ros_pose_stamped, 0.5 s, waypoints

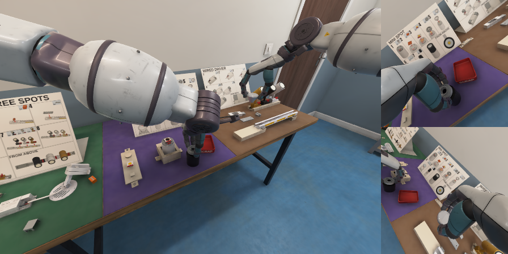R 800 -403 1035, 0 -1 -100, 72 70 -1, 41, tips 21 27 153, 33 89 154, 9 89 154. L 667 -101 881, 0 0 -100, -98 -18 0, 39, tips 22 -27 153, 34 -87 154, 9 -87 154. Base. Camera 262 -16 1260, 82 -15 -56, -18 -98 0
right_pose: {position: {x: 0.8003, y: -0.4031, z: 1.0353}, orientation: {x: -0.389, y: -0.921, z: 0.003, w: 0.001}}
right_gripper: {position: 0.0413}
right_thumb: {thumb_x: 0.0214, thumb_y: 0.0271, thumb_z: 0.1533}
right_index: {index_x: 0.0334, index_y: 0.0888, index_z: 0.1545}
right_middle: {middle_x: 0.0091, middle_y: 0.0888, middle_z: 0.1542}
left_pose: {position: {x: 0.6668, y: -0.1012, z: 0.8806}, orientation: {x: 0.768, y: -0.641, z: 0.000, w: 0.000}}
left_gripper: {position: 0.0394}
left_thumb: {thumb_x: 0.0219, thumb_y: -0.0273, thumb_z: 0.1528}
left_index: {index_x: 0.0339, index_y: -0.0869, index_z: 0.1542}
left_middle: {middle_x: 0.0094, middle_y: -0.0874, middle_z: 0.1540}
base: {forward: 0.0000, left: 0.0000, turn_left: 0.000}

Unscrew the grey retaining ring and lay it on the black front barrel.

right_pose: {position: {x: 0.8003, y: -0.4032, z: 1.0353}, orientation: {x: -0.389, y: -0.921, z: 0.003, w: 0.001}}
right_gripper: {position: 0.0267}
right_thumb: {thumb_x: 0.0225, thumb_y: 0.0370, thumb_z: 0.1518}
right_index: {index_x: 0.0326, index_y: 0.0831, index_z: 0.1535}
right_middle: {middle_x: 0.0090, middle_y: 0.0842, middle_z: 0.1524}
left_pose: {position: {x: 0.6666, y: -0.1011, z: 0.8733}, orientation: {x: 0.768, y: -0.641, z: 0.001, w: 0.000}}
left_gripper: {position: 0.0244}
left_thumb: {thumb_x: 0.0223, thumb_y: -0.0334, thumb_z: 0.1520}
left_index: {index_x: 0.0327, index_y: -0.0836, index_z: 0.1537}
left_middle: {middle_x: 0.0094, middle_y: -0.0842, middle_z: 0.1534}
base: {forward: 0.0001, left: -0.0001, turn_left: 0.000}
